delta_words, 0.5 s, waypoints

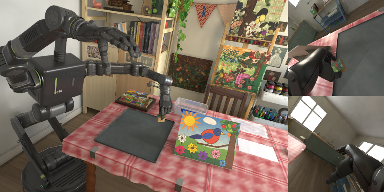R -46 151 545, 56 77 -31, 70 -63 -32, 96, tips 15 -12 123, 21 106 124, 4 106 125, -13 107 122, -28 104 102. L 181 601 1065, 0 100 0, -10 0 99, 21, tips 15 -22 124, 15 -72 125, 6 -44 64, -10 -41 57, -21 -41 52. Base. Camera 702, 5 41 91, 99 -12 0

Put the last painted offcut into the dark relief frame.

R away 1 tipaway 0t500500500i500500500m500500500r500500500l500500500 L left 12 away 101 ccw 39 close 15t501482496i502518496m500499499r500498499l500500500 B500500500
